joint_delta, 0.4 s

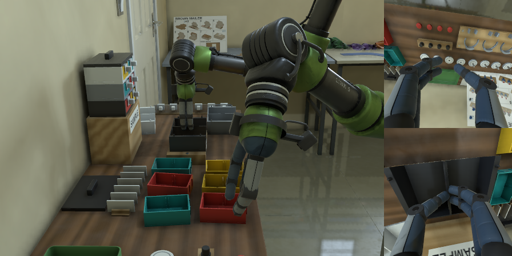R joints -1 12 89 -33 -100 -96, 539 -257 88, -1 13 -99, 0 99 13, 0, tips 0 -6 144, 12 8 146, -12 8 146. L joints 26 -5 130 -30 -93 -120, 413 424 218, 25 0 -97, -2 100 0, 22, tips 0 20 145, 12 -19 146, -12 -19 146. Torso joints 667. Base. Camera 446 982 542, 6 -94 -35, -100 -5 -3

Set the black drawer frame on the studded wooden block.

R500500491501506505500t500526484i500476486m500476486 L499501499499500500501t500500500i500500500m500500500 B500500500
